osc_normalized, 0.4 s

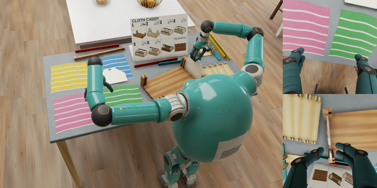R 387 -175 1039, -1 2 -100, -13 99 2, 30, tips 0 -24 146, 12 23 147, -12 23 147. L 341 501 1022, 1 0 -100, 0 -100 0, 126, tips 0 75 145, 12 -74 147, -12 -74 147. Base. Camera -535 683 2090, 57 -29 -77, -40 -91 5

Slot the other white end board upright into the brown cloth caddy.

[0.002, 0.001, 0.145, 0.000, 0.000, 0.000, 0.52, 0.000, 0.000, 0.000, 0.000, 0.000, 0.000, 0.000, 0.000, 0.000, 0.000, 0.000, 0.000, 0.000, 0.000, 0.000, -1.00, 0.000, 0.000, 0.000, 0.000, 0.000, 0.000, 0.000, 0.000, 0.000, 0.000, 0.000, 0.000]
